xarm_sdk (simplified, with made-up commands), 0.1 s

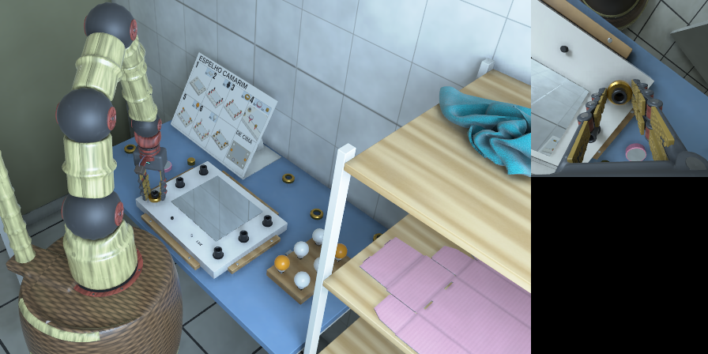R 451 135 58, 1 0 -100, -22 98 0, 42. Base. Camera -645 -665 1307, 70 27 -66, 40 -92 5
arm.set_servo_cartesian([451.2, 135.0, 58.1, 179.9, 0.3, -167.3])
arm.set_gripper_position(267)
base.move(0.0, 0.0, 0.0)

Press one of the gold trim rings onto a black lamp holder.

arm.set_servo_cartesian([450.5, 134.5, 52.4, 179.8, 0.4, -167.3])
arm.set_gripper_position(212)
base.move(0.1, 0.0, 0.0)
